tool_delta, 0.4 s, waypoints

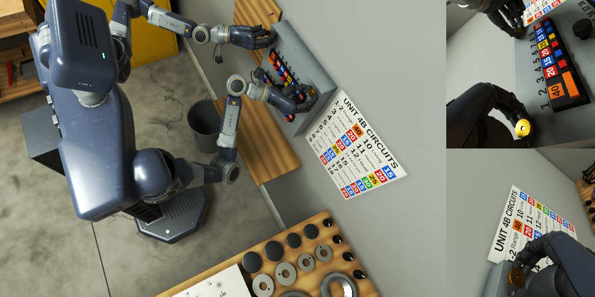R 298 657 474, 91 0 41, 40 21 -89, 18, tips 15 31 124, 24 66 125, 6 63 125, -10 43 56, -22 42 51. L 184 656 719, 91 0 42, -40 30 86, 18, tips 15 -32 124, 24 -66 125, 5 -65 125, -10 -43 56, -22 -42 51. Base. Camera 1989, 3 92 39, 100 -3 0

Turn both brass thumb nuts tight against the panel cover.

R502498500500500462506t500496500i500504500m501504500r500500500l501500501 L499499500499500472506t500504500i499496500m500497500r500500500l500500500 B500500500
